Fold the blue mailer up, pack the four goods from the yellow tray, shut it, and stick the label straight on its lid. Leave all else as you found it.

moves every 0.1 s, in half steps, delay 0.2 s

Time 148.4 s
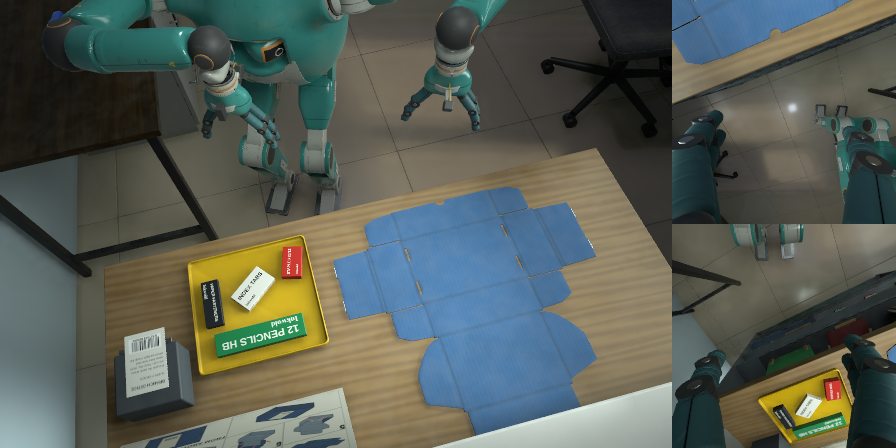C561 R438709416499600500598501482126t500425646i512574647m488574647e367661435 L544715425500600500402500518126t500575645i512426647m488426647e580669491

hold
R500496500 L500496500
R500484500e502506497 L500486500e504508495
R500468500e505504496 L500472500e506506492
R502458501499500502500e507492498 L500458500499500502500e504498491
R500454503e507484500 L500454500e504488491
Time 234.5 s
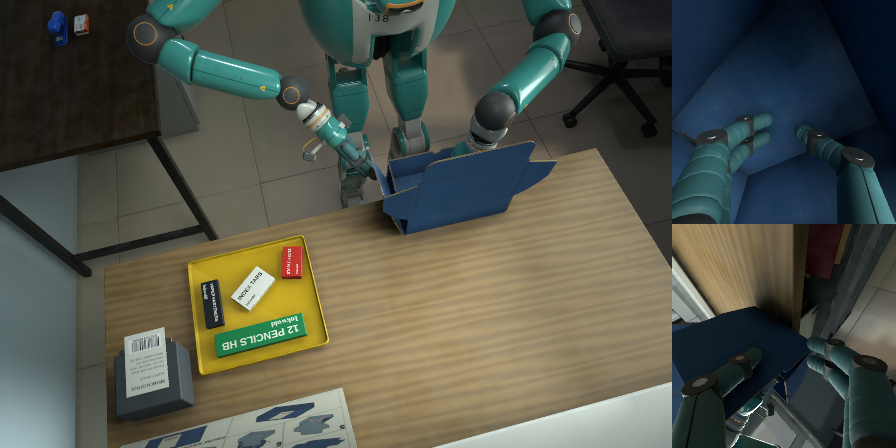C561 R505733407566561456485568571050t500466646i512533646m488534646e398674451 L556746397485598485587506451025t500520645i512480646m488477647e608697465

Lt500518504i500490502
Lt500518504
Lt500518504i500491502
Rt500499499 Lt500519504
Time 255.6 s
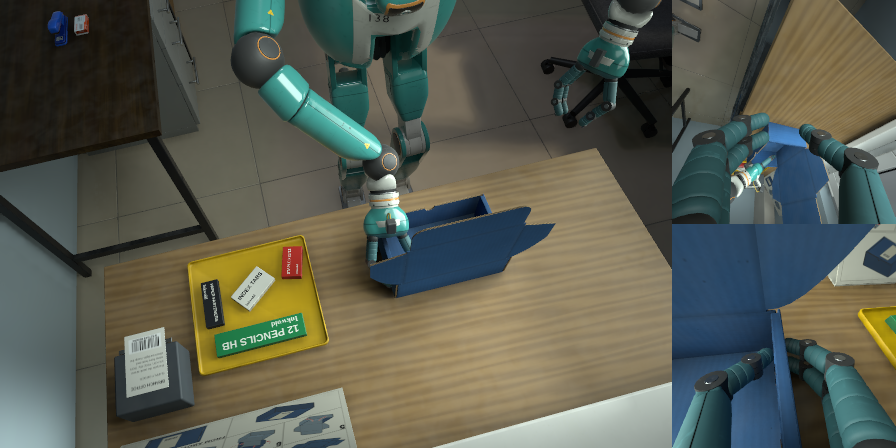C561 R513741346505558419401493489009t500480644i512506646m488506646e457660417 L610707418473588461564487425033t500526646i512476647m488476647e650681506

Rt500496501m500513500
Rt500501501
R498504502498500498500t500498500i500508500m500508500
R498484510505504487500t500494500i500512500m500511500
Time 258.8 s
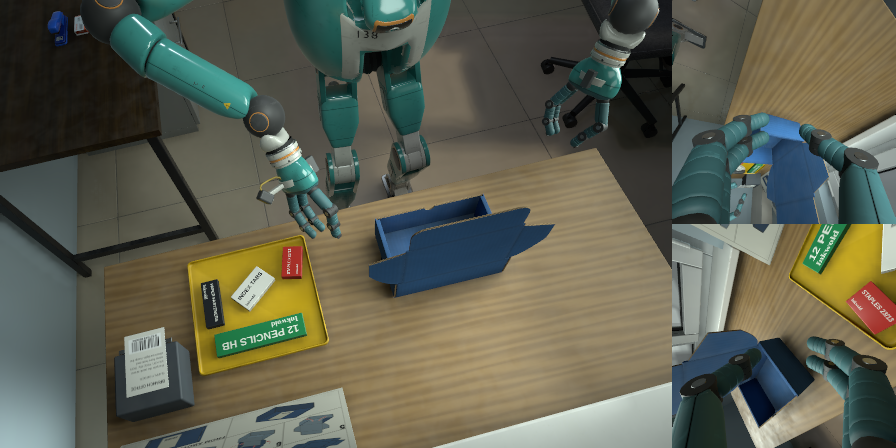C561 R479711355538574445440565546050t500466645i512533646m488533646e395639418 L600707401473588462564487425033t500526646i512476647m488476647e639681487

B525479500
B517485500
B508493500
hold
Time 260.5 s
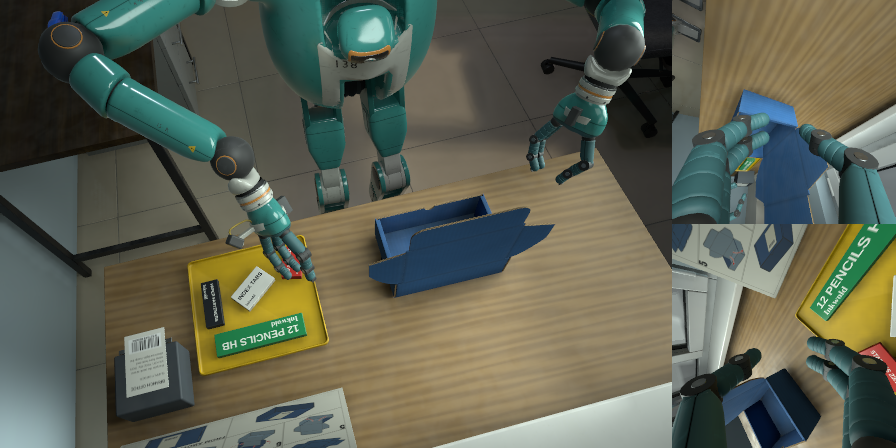C561 R471711339539574445440566546050t500466645i512533646m488533646e388639404 L592707385473588462564487425033t500526646i512476647m488476647e631681473

hold
hold
hold
hold
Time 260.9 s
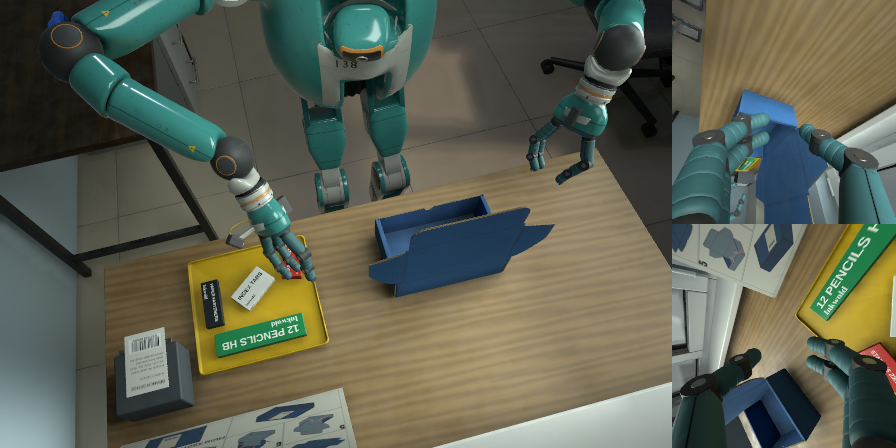C561 R471711339539574445440566546050t500466645i512533646m488533646e388639404 L592707385473588462564487425033t500526646i512476647m488476647e631681473

hold
R490506497519530485500t500497500i500503500m500503500
R478510495540560468500
R474512493546572463500
R474512493544572466500
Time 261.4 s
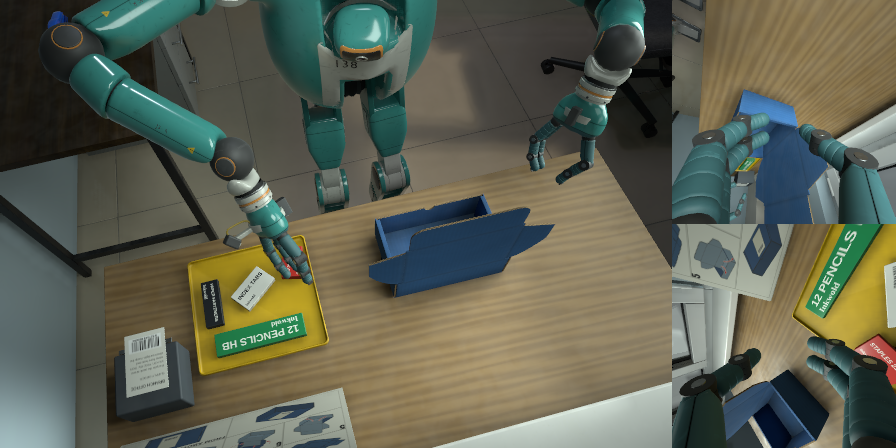C561 R469712339536577447454564561052t500465645i512534646m488534646e388639404 L592707385473588462564487425033t500526646i512476647m488476647e631681473

R476512493544574468500
R476512493542576470500
R475514491541576472500
R477514489539578474500e510504491
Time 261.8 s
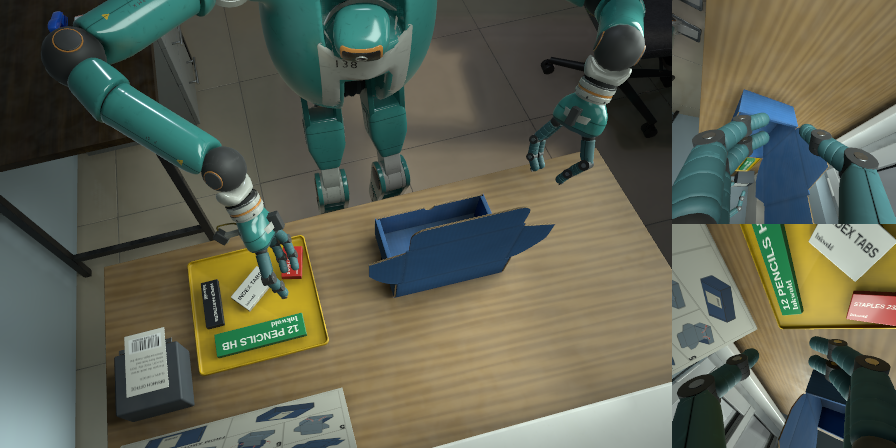C561 R463715338530585456513542590055t500463645i512536646m488535646e388641404 L592707385473588462564487425033t500526646i512476647m488476647e631681473

R477514489537580476500e513502489
R479512487535580478500e513506487
R481514483533582480500e517510485
R483516483533582482500e521512483
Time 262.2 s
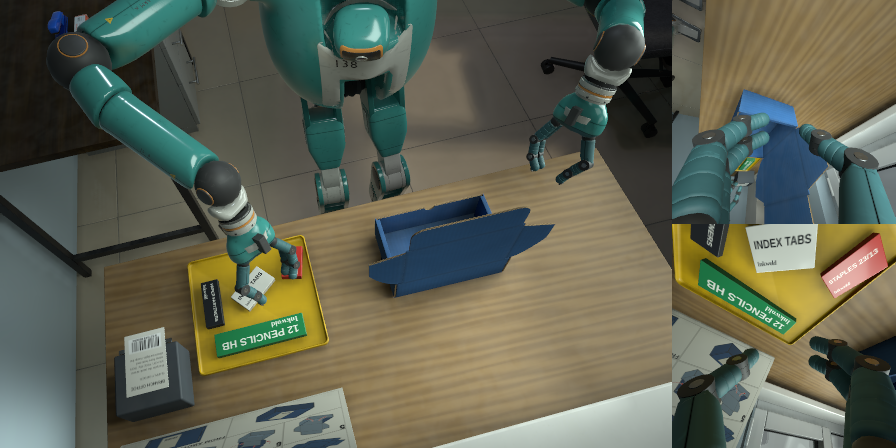C561 R457718335522591466575506566055t500463645i512536646m488535646e390643402 L592707385473588462564487425033t500526646i512476647m488476647e631681473

R483512481531584484500e525508483
R483518481529584488500e529512478
R487516479528584491500e531512478
R489516479526586491500e533512476
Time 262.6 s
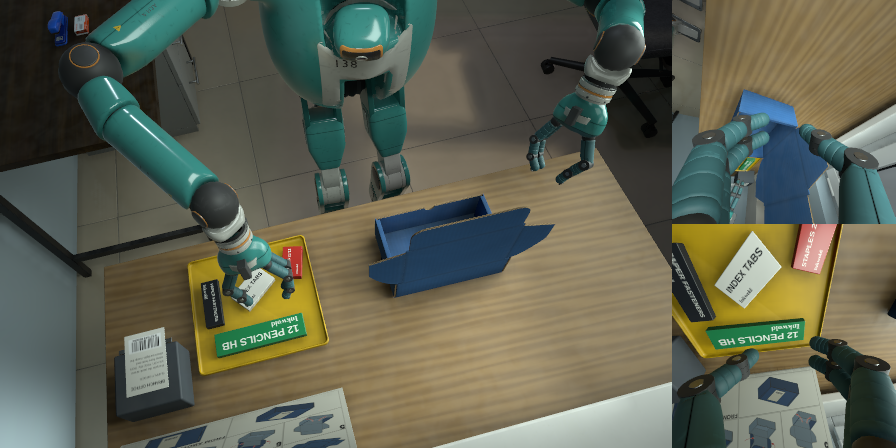C561 R454722332516596476598487515055t500463645i512536646m488535646e394645399 L592707385473588462564487425033t500526646i512476647m488476647e631681473

R487514477524586495500e535510478
R485516479522586497500e539514478
R487514477520588499500e543512478
R487516479520586501500e547514477
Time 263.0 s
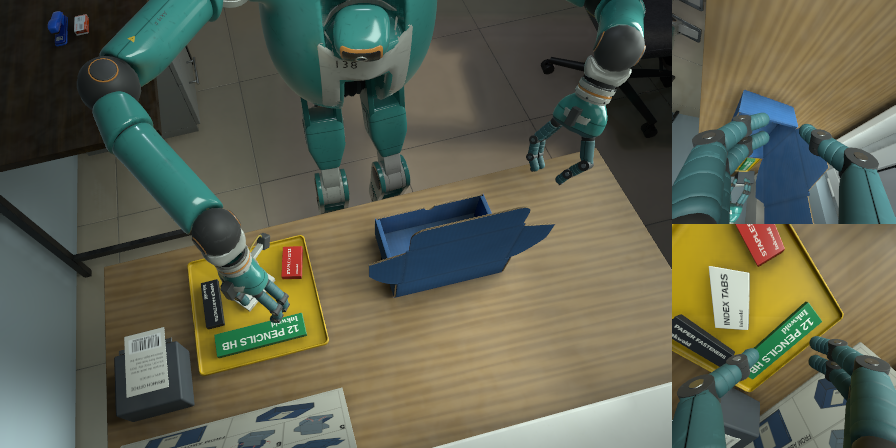C561 R450725327509599487585486450055t500463645i512536646m488535646e401648394 L592707385473588462565487425033t500526646i512476647m488476647e631681473

R487518479518586505500e551518477
R487512479514580507500e551514481
R493510488508550504500
hold
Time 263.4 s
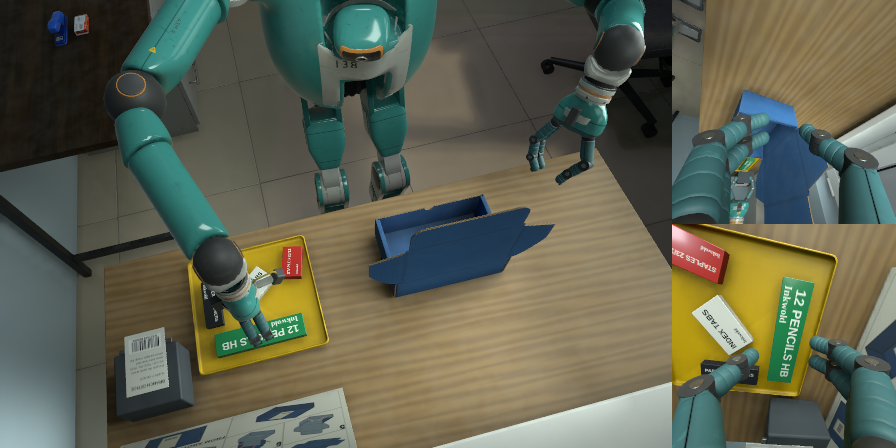C561 R447729323501600498537497407055t500463645i512536646m488535646e411651389 L592707385473588462565487425033t500526646i512476647m488476647e631681473

hold
hold
hold
hold
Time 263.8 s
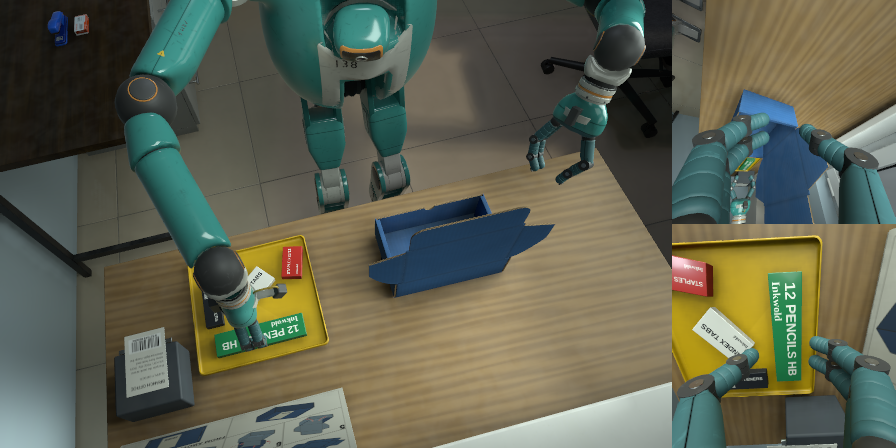C561 R447729322500600500523500403055t500463645i512536646m488535646e416652387 L592707385473588462564487425033t500526646i512476647m488476647e631681473

R500498502
hold
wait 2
R500536500
R502566500
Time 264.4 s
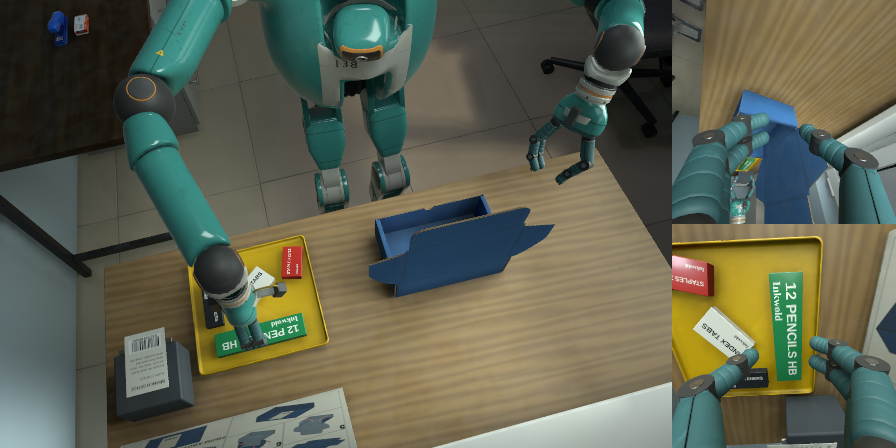C561 R447729322500600500523500403055t500463645i512536646m488535646e415652387 L592707385473588462564487425033t500526646i512476647m488476647e631681473

R502562502502502502500
R502538500
R500530500
R498526500
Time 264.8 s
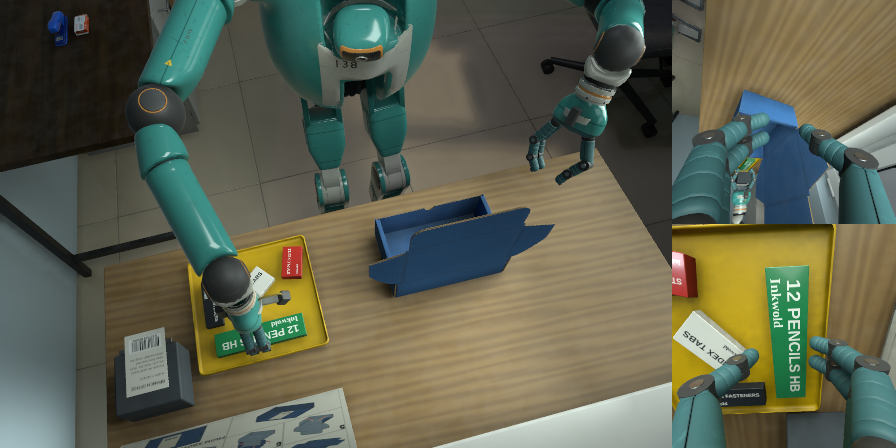C561 R447739322500600500523500403055t500463645i512536646m488535646e418658387 L592707385473588462565487425033t500526646i512476647m488476647e631681473

R500516500
R500506500
R500500500
Rt500504500i500496500m500496500
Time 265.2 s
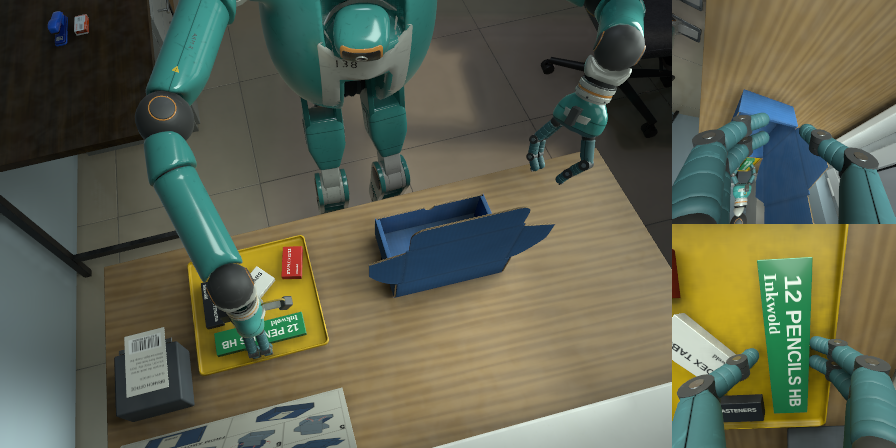C561 R447745323500600501522501403055t500463645i512536646m488536646e420662387 L592707385473588462564487425033t500526646i512476647m488476647e631681473

Rt500505500i500495500
Rt500505500m500495500
Rt500505500i500495500m500495500
Rt500505500i500495500m500495500
Rt500505500i500495500m500496500
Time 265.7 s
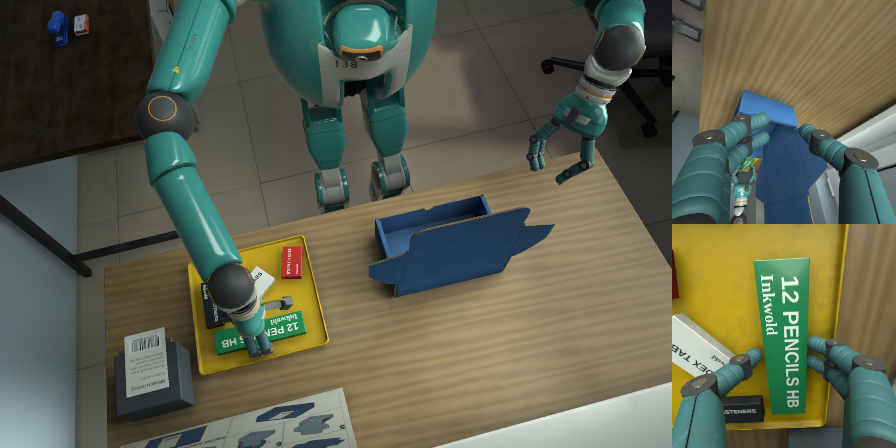C561 R447745323500600500522501403048t500467645i512532646m488532646e420662387 L592707385473588462564487425033t500526646i512476647m488476647e631681473

Rt500501500i500499500m500499500
Rt500505499i500497500m500497500
Rt500508498i500495499m500495499
Rt500509498i500494499m500494499
Rt500510497i500492498m500492498
hold
Rt500509498
hold
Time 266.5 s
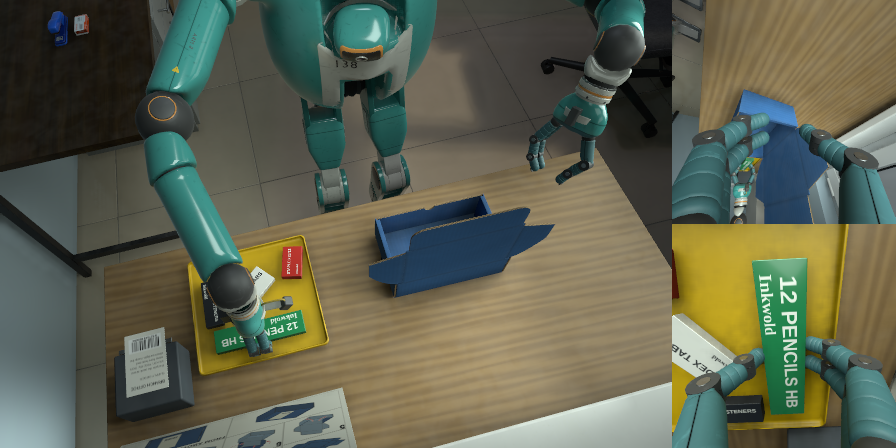C561 R447745322500600500522501403041t500471645i512529646m488529646e420662387 L592707385473588462564487425033t500526646i512476647m488476647e631681473

hold
R500470500
R500440500
R502416500e478446501
R504412508e478442503
R523420525
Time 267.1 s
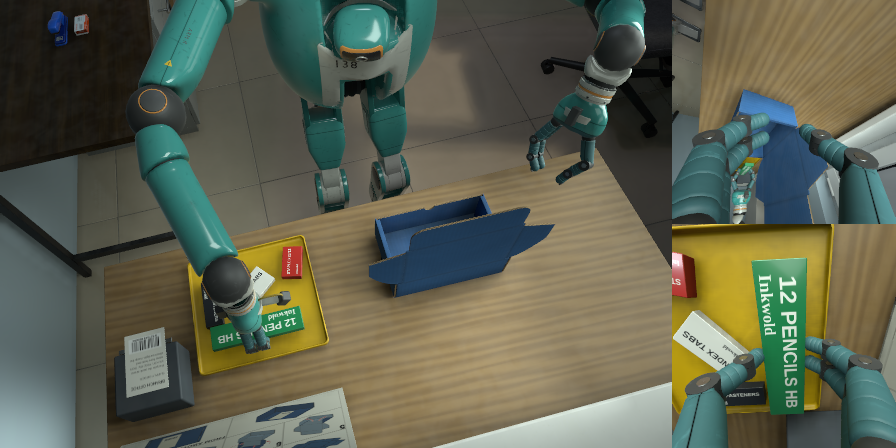C561 R447736322500600500522500403041t500471645i512529646m488529646e418658387 L592707385473588462564487425033t500526646i512476647m488476647e631681473

R543440546
R555468563
R564486571
R568494570502500498500
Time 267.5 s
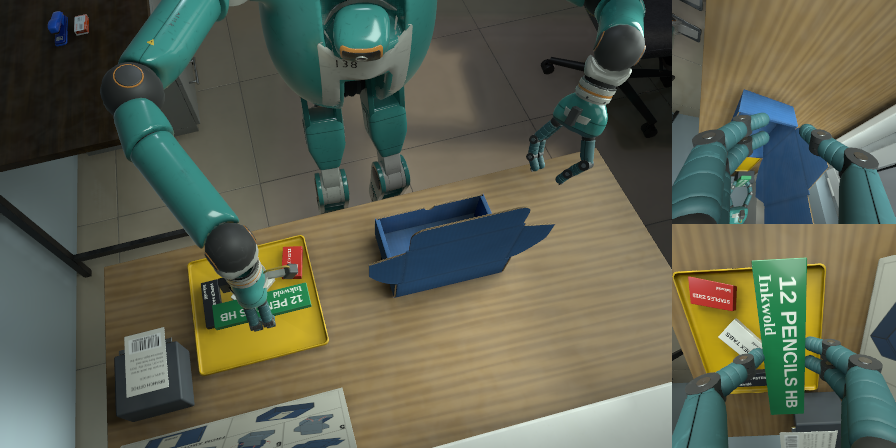C561 R453721329499600500522500403041t500471645i512529646m488529646e412647388 L592707385473588462564487425033t500526646i512476647m488476647e631681473

R572494566e508486498
R579496560e526488491
R587500553
R590500541
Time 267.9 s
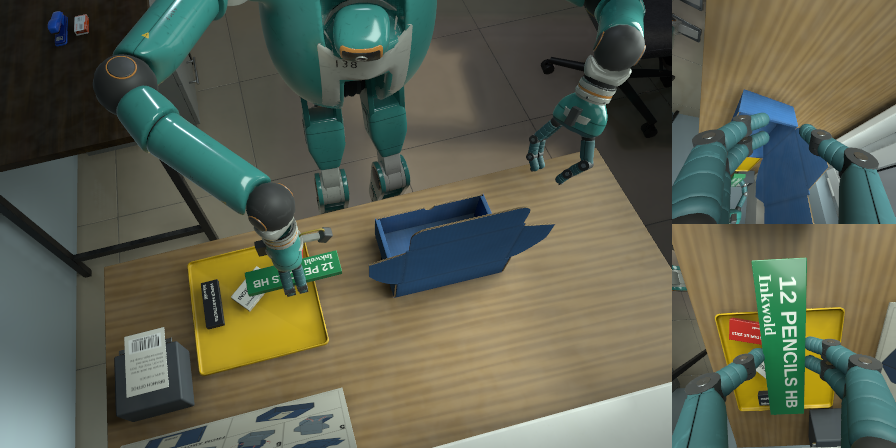C561 R471719346500600500522500403041t500471645i512529646m488529646e413643388 L592707385473588462564487425033t500526646i512476647m488476647e631681473

R594500531
R595502523
R597502521500502500500e579504484
R597502521e583502487
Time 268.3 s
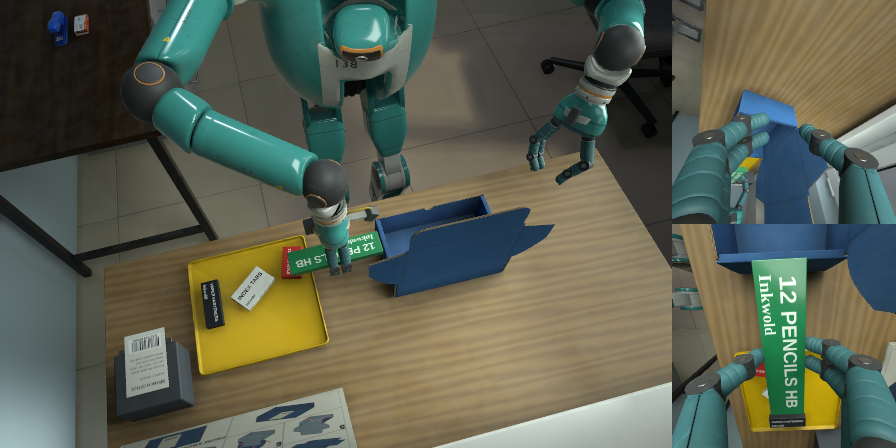C561 R489719353500600500522500403041t500471645i512529646m488529646e422644385 L592707385473588462564487425033t500526646i512476647m488476647e631681473

R597502521e584508493
R597502519e586510499
R597502519e588510505
R597504521e589510509
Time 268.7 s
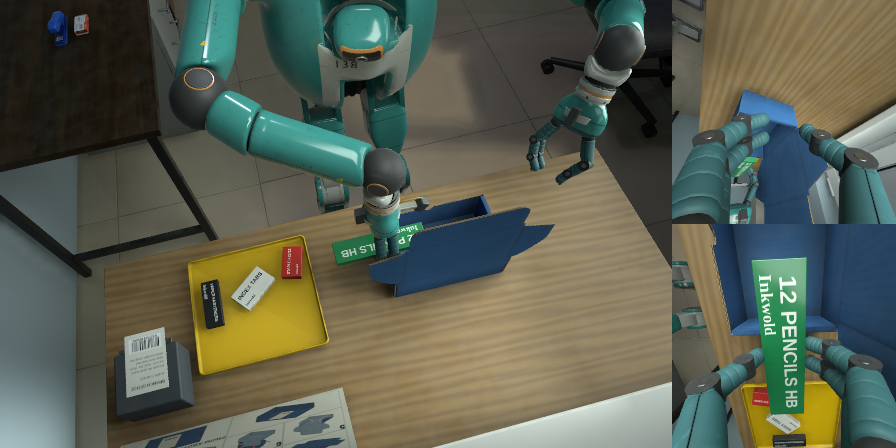C561 R510720357499600500521500402041t500471645i512529646m488529646e440645383 L592707385473588462564487425033t500526646i512476647m488476647e631681473

R595506521e589512515
R583518518e583518520
R569530512
R538552508
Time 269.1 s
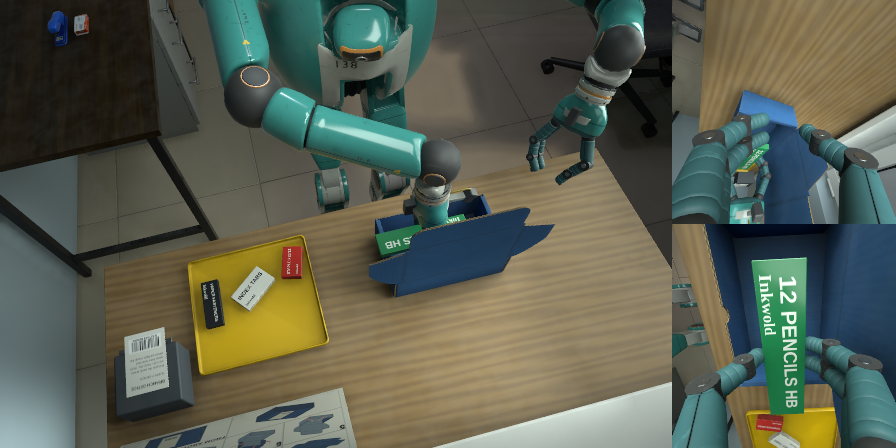C561 R534722362500600500521501402041t500471645i512529646m488529646e465649386 L592707385473588462564487425033t500526646i512476647m488476647e631681473

R512566501
R500570498
R498568500
R500548502
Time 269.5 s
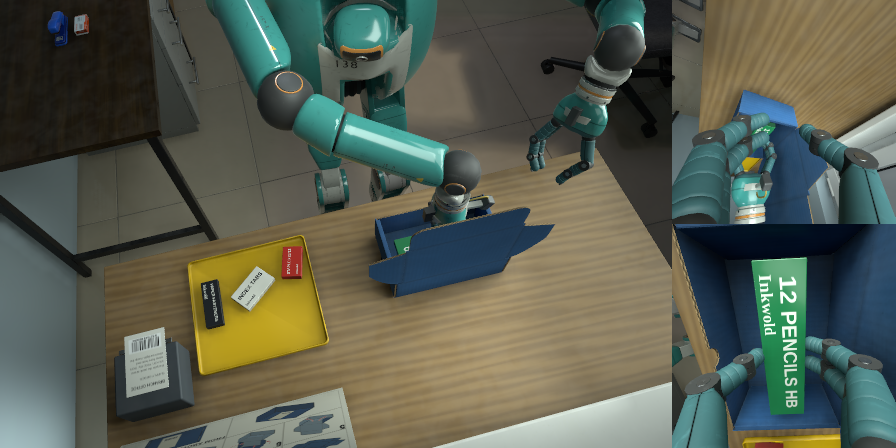C561 R539733363500600501521501402041t500471645i512529646m488529646e471655389 L592707385473588462564487425033t500526646i512476647m488476647e631681473

R500528500
R500520498
R500518500t500507498i500495499m500495499
Rt500502500i500498500m500498500
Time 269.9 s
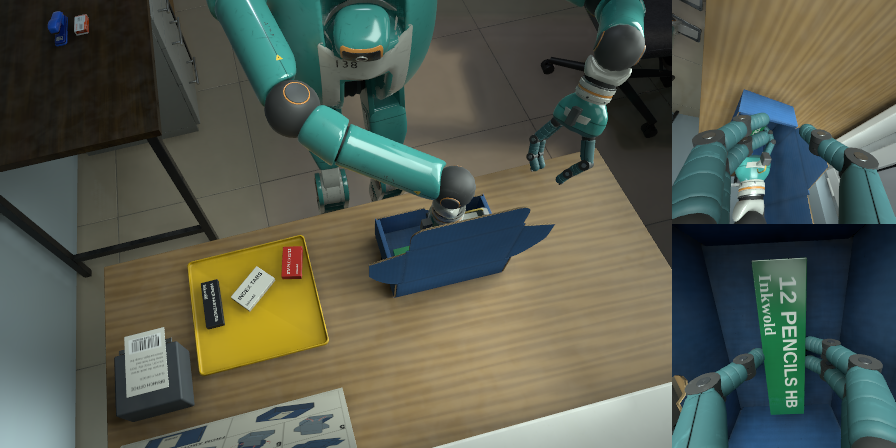C561 R539743363500600500521500402041t500471645i512529646m488529646e473662390 L592707385473588462564487425033t500526646i512476647m488476647e631681473

Rt500499500i500501500m500501500
Rt500498500i500502500m500502500
R500498500t500497500i500504500m500504500
Rt500496500i500504500m500504500
Ri500503500m500503500
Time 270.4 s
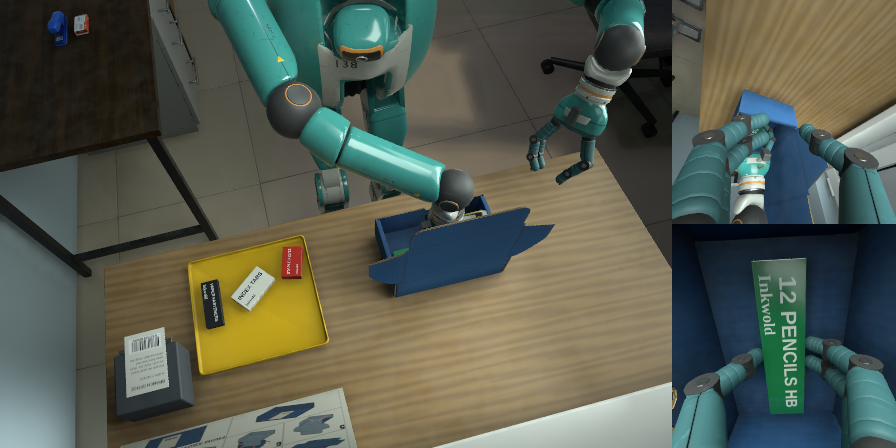C561 R539745363500600500521500402045t500469646i512530647m488530646e473664391 L592707385473588462564487425033t500526646i512476647m488476647e631681473

R500494500
R500468500e494474492
R500438500t500499500e487456487
R498426500e485452487
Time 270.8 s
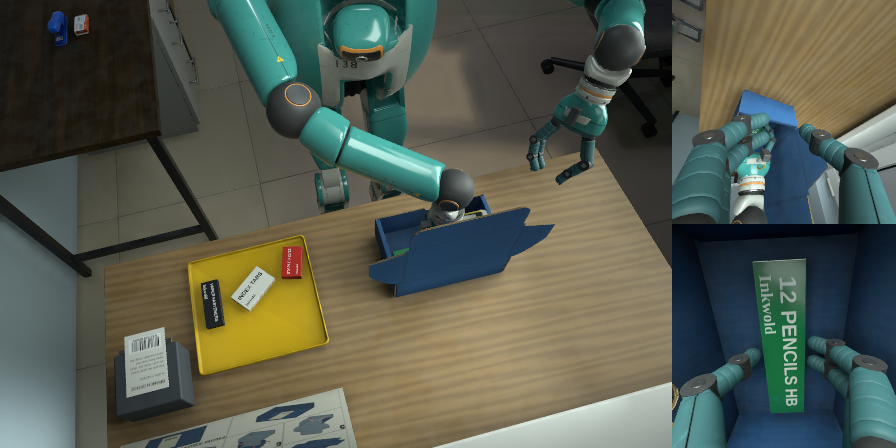C561 R539744363500600500521500402051t500465646i512534647m488534646e473663391 L592707385473588462564487425033t500526646i512476647m488476647e631681473

R494426504t500496500i500504500m500504500
R477426521t500488500i500512500m500512500
R452436537t500480500i500520500m500520500
R419460518t500476500i500525500m500525500
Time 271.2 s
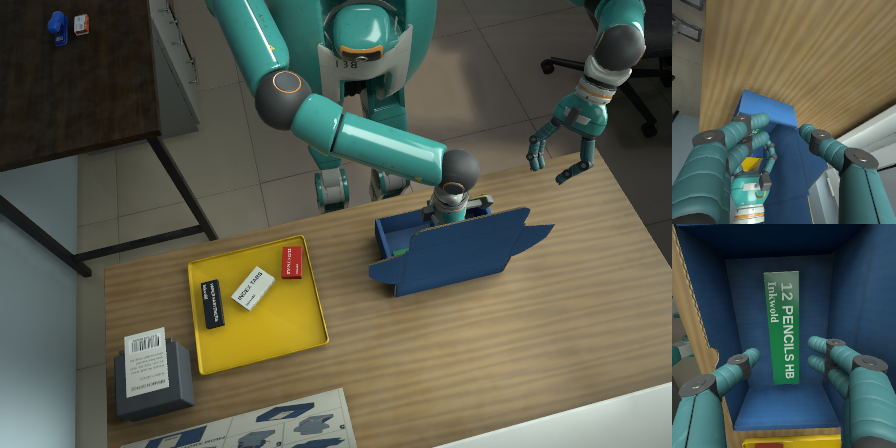C561 R538729363500600500521500402053t500464646i512534647m488534646e470653388 L592707385473588462564487425033t500526646i512476647m488476647e631681473

R395486492m500519500e397478482
R385500478t500489499e393486490
R384498474e394488498
R386498474e398490505
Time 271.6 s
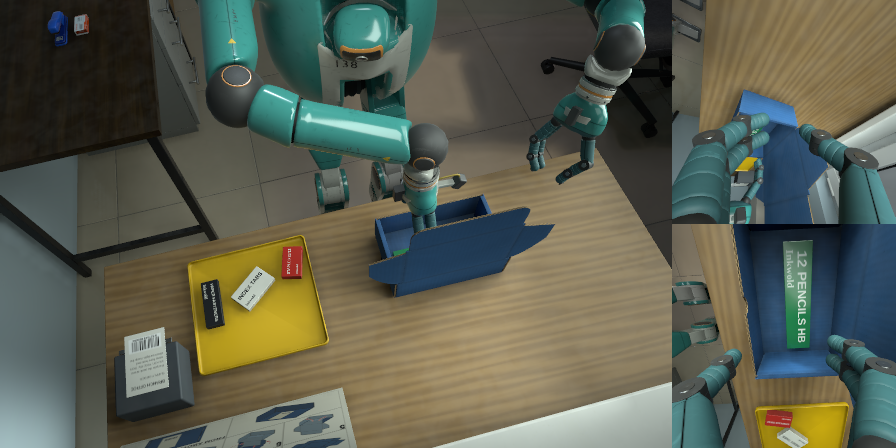C561 R522720366500600499521499402101t500441646i512558647m488558647e451646383 L592707385473588462564487425033t500526646i512476647m488476647e631681473

R387502476t500499500e400492511
R386502474e407492517
R384508470e411494523
R388510468
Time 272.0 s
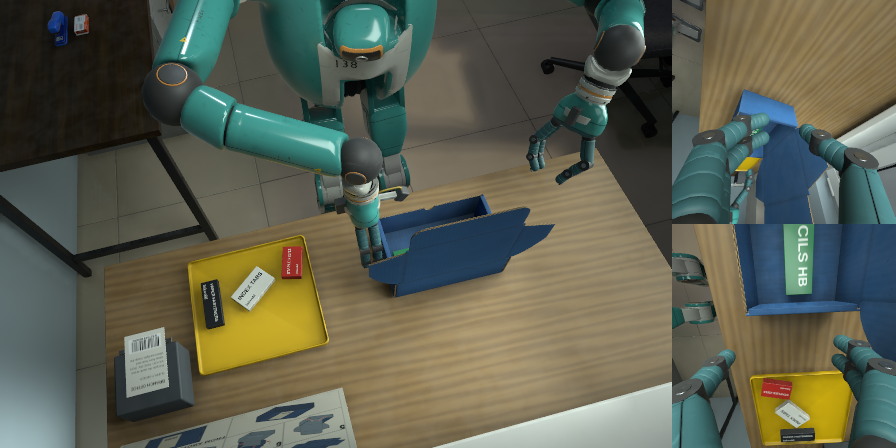C561 R493720360500600500522500402109t500436645i512562647m488562647e423643385 L592707385473588462564487425033t500526646i512476647m488476647e631681473

R388514466
R390516466500498500500
R388516464
R390516464e447498529
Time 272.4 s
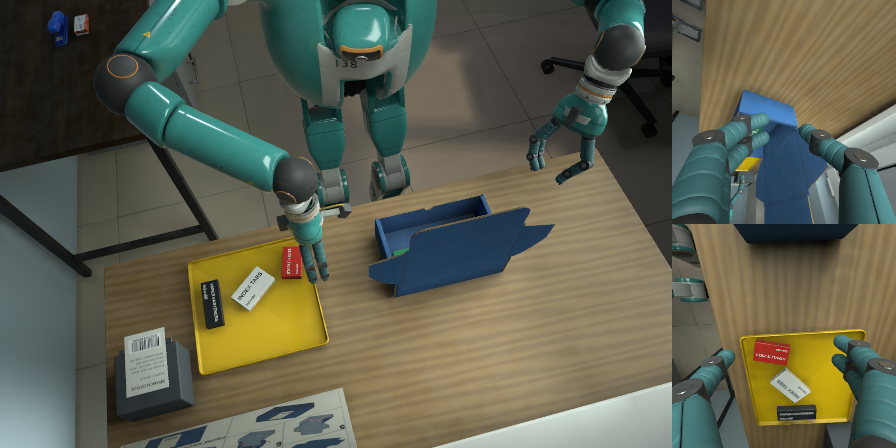C561 R472722354500600500522500402109t500436645i512562647m488562647e409643390 L592707385473588462564487425033t500526646i512476647m488476647e631681473

R390516464e455496526
R390516466
R390516464
R390516464
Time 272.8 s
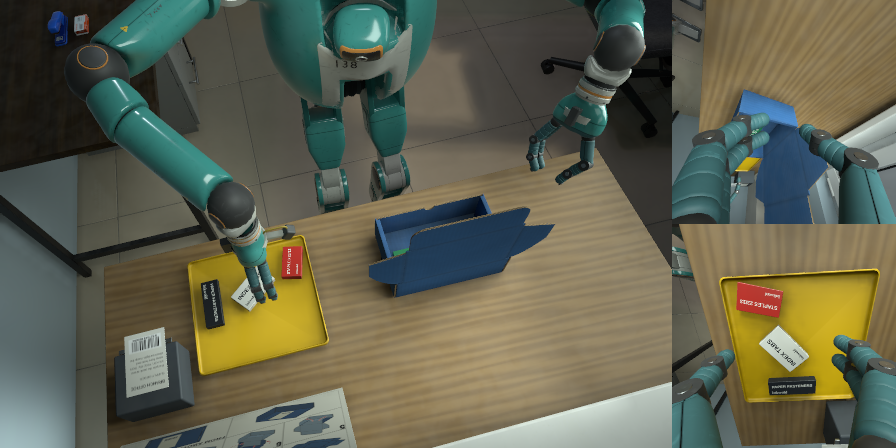C561 R447725347500600500522500403109t500436645i512562647m488562647e397643396 L592707385473588462565487425033t500526646i512476647m488476647e631681473

R398516467
R437508481
R480502493
hold
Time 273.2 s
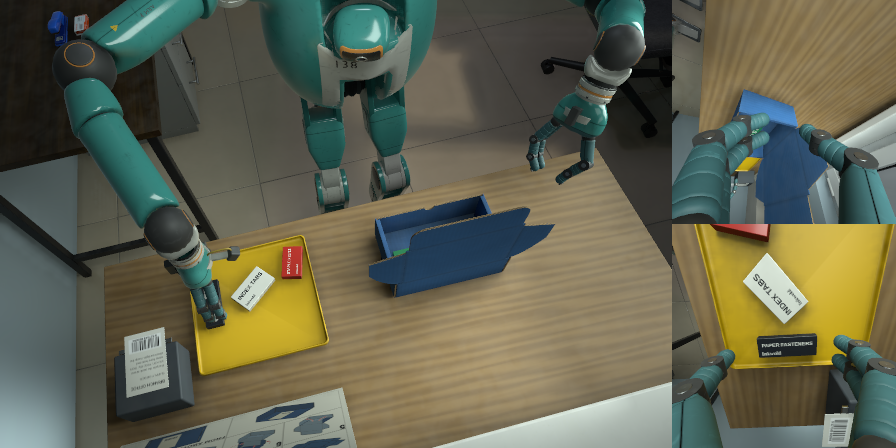C561 R423729339501600501522500403109t500436645i512562647m488562647e390645401 L592707385473588462564487425033t500526646i512476647m488476647e631681473

hold
hold
hold
R502536500
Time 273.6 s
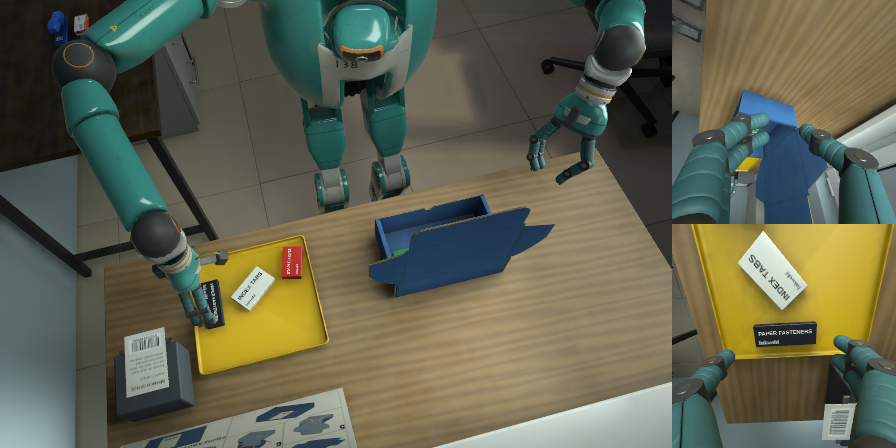C561 R421729339500600500522500403109t500436645i512562647m488562647e390646402 L592707385473588462564487425033t500526646i512476647m488476647e631681473

R504566500500498502500e515528487
R504562500e515524489
R502538498498500500500
R500530500
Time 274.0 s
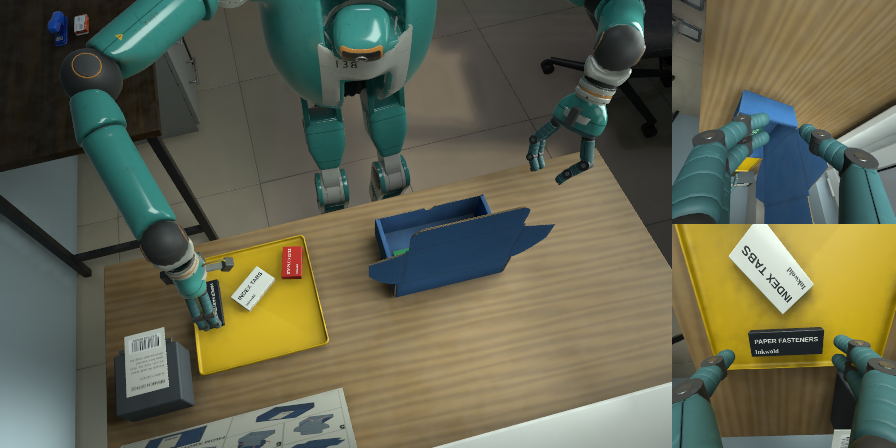C561 R421738339500600501523501403109t500436645i512562647m488562647e392649400 L592707385473588462565487425033t500526646i512476647m488476647e631681473

R500530502
R502516500
R500504500
hold
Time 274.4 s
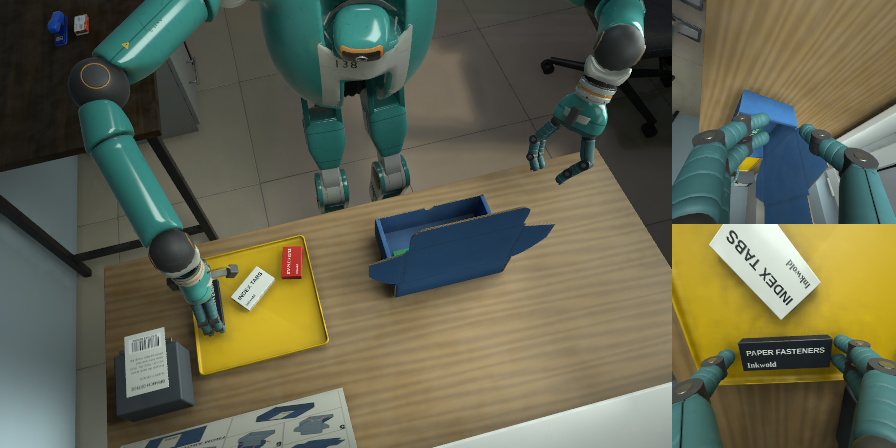C561 R421745339500600500523500403109t500436645i512562647m488562647e393653399 L592707385473588462564487425033t500526646i512476647m488476647e631681473

Rt500505500i500496500m500497500
Rt500506500m500496500
Ri500496500m500496500
Rt500503500i500495500m500496500
Ri500495500m500496500
Rt500502500i500495500m500496500
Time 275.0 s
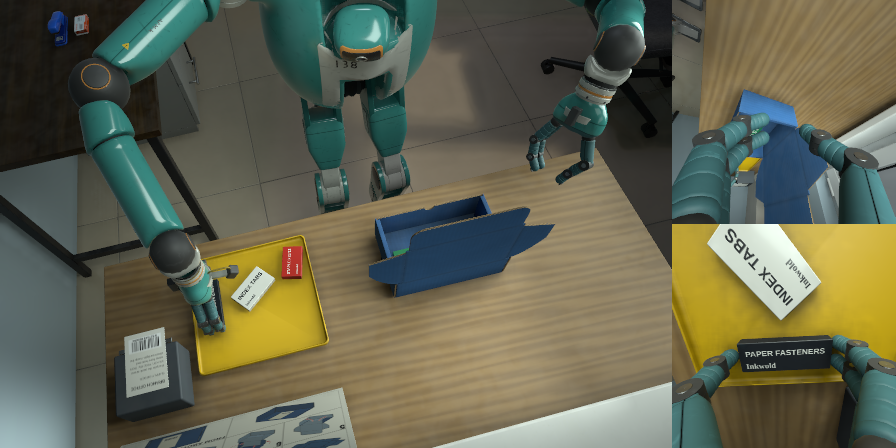C561 R421745339500600500523500403101t500441645i512559647m488559647e393653399 L592707385473588462564487425033t500526646i512476647m488476647e631681473

Rt500497500i500501500m500495500
Rt500500501i500499500m500499500
Rt500505501i500496500m500498500
Rt500510501i500493501m500495501
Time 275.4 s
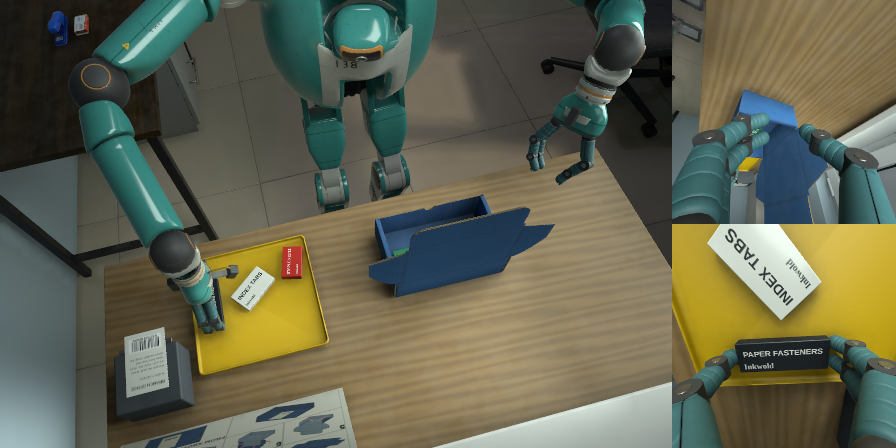C561 R421745339500600500523500403098t500441645i512556646m488556647e393653399 L592707385473588462564487425033t500526646i512476647m488476647e631681473

Rt500510501i500492501m500493501
Rt500510501i500491501m500491501
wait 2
R500472500
R500440500500498500500
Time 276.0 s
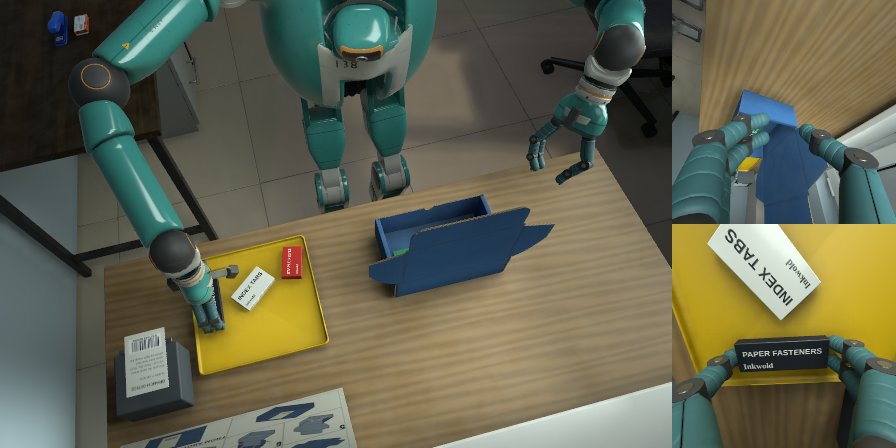C561 R421745339500600500523500403096t500442646i512554647m488554647e393653399 L592707385473588462564487425033t500526646i512476647m488476647e631681473

R502414500500486500500
R508406504500472500500
R537420510500466500500e498458504
R567446520502466500500e510470493
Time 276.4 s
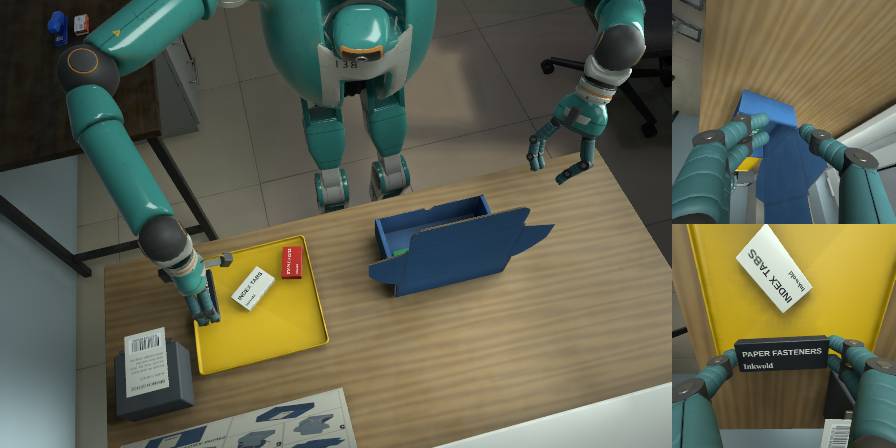C561 R422731339500600500530500405096t500442646i512554647m488554647e391648401 L592707385473588462564487425033t500526646i512476647m488476647e631681473

R588472527502466500500e519486485
R596492529500466500500e527498481
R598494529500466500500e533500476
R598498531500468500500e539504474
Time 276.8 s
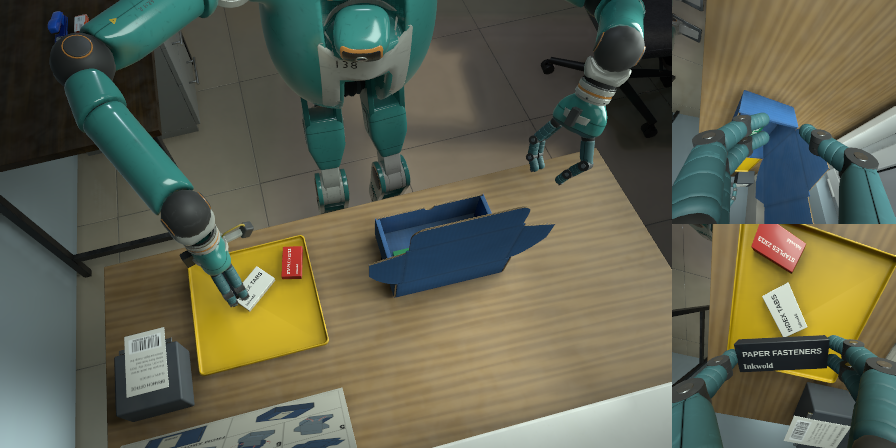C561 R437721343500600500554500416096t500442646i512554647m488554647e392641400 L592707385473588462565487425033t500526646i512476647m488476647e631681473

R600502533502468500500e545506472
R600492529500466498500e549502471
R598500533500466500500e553506471
R598498531500468500500e557506471
